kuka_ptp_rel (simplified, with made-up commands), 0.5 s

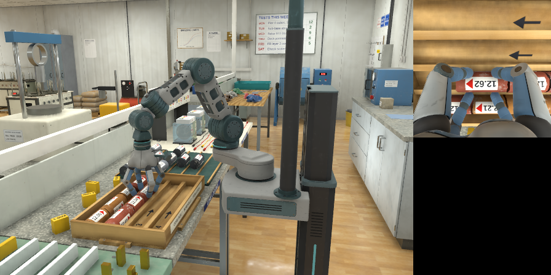R joints 35 -82 21 110 0 49 2, 449 169 52, 0 0 -100, 72 70 0, 59, tips 0 -38 156, 39 0 157, 0 40 156, -40 0 157. Torso joints 551. Base. Camera -46 1262 537, 22 -94 -24, -97 -23 -1

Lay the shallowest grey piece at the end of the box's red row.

PTP_REL {A1 1.76, A2 1.89, A3 -7.47, A4 -0.10, A5 0.12, A6 7.70, A7 8.77}
GRIP(79.6)
SET_thumb({thumb_x 0.0, thumb_y -9.6, thumb_z 0.7})
SET_index({index_x 9.7, index_y 0.0, index_z 1.3})
SET_middle({middle_x 0.0, middle_y 8.5, middle_z 0.5})
SET_ring({ring_x -7.6, ring_y 0.0, ring_z 0.7})
